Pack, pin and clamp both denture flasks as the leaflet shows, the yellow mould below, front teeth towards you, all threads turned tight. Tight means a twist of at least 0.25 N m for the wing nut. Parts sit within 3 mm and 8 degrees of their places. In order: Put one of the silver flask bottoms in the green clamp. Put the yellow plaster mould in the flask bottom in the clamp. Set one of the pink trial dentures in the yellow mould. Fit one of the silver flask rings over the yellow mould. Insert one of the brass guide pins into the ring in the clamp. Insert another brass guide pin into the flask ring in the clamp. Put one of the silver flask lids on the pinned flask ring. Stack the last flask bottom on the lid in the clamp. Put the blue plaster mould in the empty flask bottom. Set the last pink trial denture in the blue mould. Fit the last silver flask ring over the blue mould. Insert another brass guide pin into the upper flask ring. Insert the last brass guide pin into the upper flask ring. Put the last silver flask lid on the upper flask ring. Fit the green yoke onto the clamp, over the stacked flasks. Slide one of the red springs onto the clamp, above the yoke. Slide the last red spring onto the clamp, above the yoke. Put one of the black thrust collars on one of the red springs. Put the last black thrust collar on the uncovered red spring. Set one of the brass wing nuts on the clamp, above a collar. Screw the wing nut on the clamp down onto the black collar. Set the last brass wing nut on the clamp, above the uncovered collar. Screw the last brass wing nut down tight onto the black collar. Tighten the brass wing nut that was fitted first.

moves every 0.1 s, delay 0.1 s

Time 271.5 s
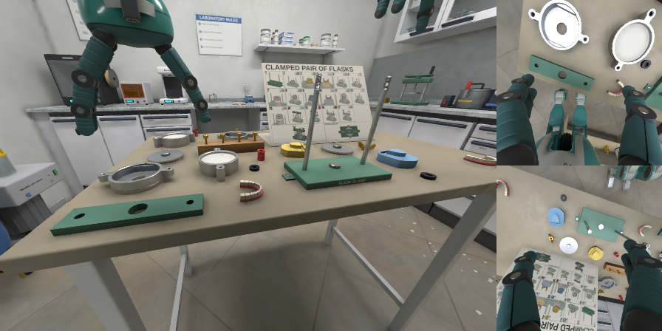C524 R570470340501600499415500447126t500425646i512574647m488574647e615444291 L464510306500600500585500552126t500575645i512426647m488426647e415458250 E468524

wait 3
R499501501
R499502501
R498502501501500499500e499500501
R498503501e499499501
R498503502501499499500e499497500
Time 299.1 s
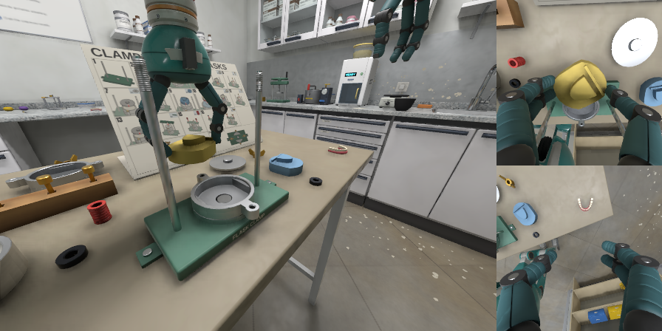C524 R572483347500600500589500546067t500457645i512541647m488541647e616442289 L476520312500600500572500569073t500548645i512457647m488457647e426458255 E468524

L523493491500460499500e511489503
L522493489500460499500
L519495482500461500500
L516499475500464500500
L510509476500474500500
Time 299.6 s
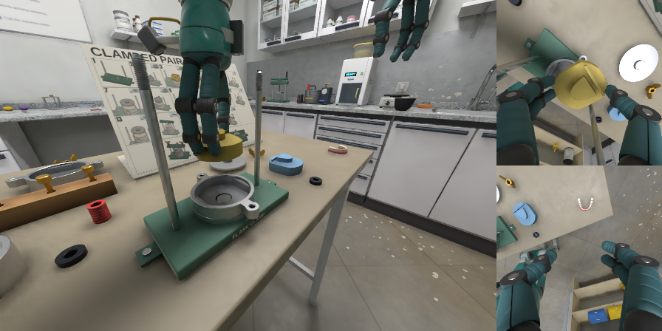C524 R572483347500600500589500546067t500457645i512541647m488541647e616442289 L487517304500600500506500600073t500548645i512457647m488457647e430452256 E468524

L506518481500484500500
L502520490500492500500
L501516497
L501509499
L500503500
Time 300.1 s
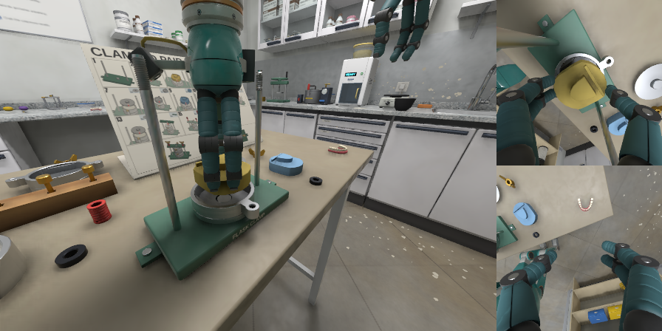C524 R572483347500600500589500546067t500457645i512541647m488541647e616442289 L490525297500600500484500599073t500548645i512457647m488457647e428454256 E468524

hold
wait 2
L499503500
L499506499
L500507499
L500507500
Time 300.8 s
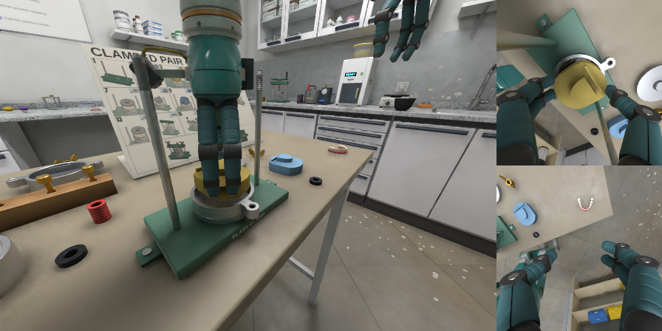C524 R572483347500600500589500546067t500457645i512541647m488541647e616442289 L489527297500600500484500599073t500548645i512457647m488457647e428455256 E468524

L500506500
L500504500
L500503500
L500504500
hold
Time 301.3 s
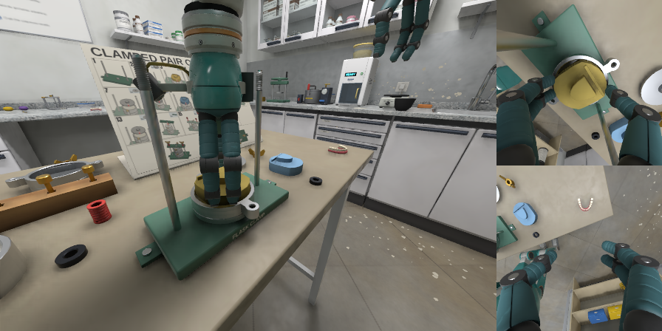C524 R572483347500600500589500546067t500457645i512541647m488541647e616442289 L489530297500600500485500599073t500548645i512457647m488457647e428457256 E468524

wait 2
Lt500491500i500508500m500507500
Lt500499500i500500501m500500501
Lt500501500i500498500m500498500
Lt500502500i500497500m500497500
L500500500t500504500i500497499m500497499
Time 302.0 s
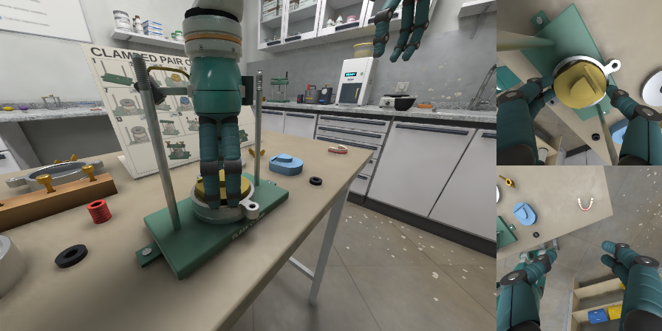C524 R572483347500600500589500546067t500457645i512541647m488541647e616442289 L489531297500600500485500599077t500549645i512455647m488455647e428457256 E468524

Lt500507500i500492500m500492500
Lt500504500
hold
hold
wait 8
L500495500t500507500i500492500m500492500
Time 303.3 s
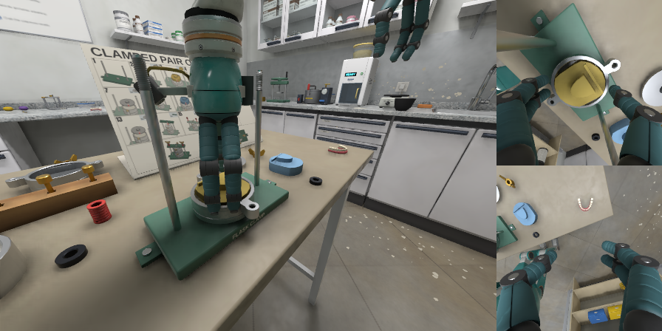C524 R572483347500600500589500546067t500457645i512541647m488541647e616442289 L489531297500600500485500599090t500554645i512448647m488448647e428457256 E468524

L500488499t500510500i500489500m500489500
L500478498500502500500t500509500
L498469496
L492463487500500500500
L484463479500497500500
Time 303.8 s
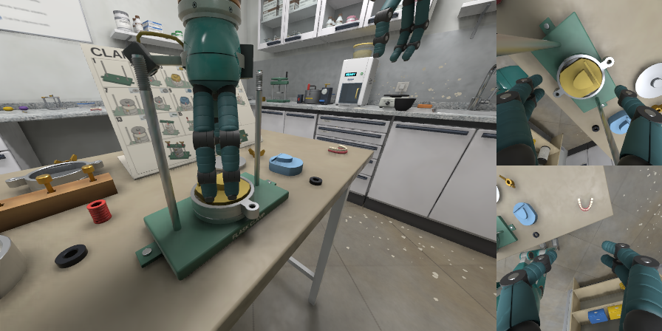C524 R572483347500600500589500546067t500457645i512541647m488541647e616442289 L489522296500600500486500599109t500564646i512437647m488437647e427452255 E468524

L471471479500500500500
L459481484499505500500
L448490492499512500500
L442496498499518500500
L439500501499521500500
